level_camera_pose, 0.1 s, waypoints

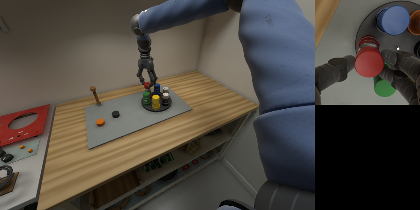R -74 433 749, 0 100 -1, 84 0 -54, 35, tips 0 -29 176, 15 29 178, -15 29 177. Base. Camera 1433, 0 64 77, 100 0 0
R482608437500600499584500446035t500500500i500500500m500500500 B500500500

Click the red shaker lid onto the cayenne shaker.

R482611437499600500584500446020t500524491i500480493m500481494 B500500501
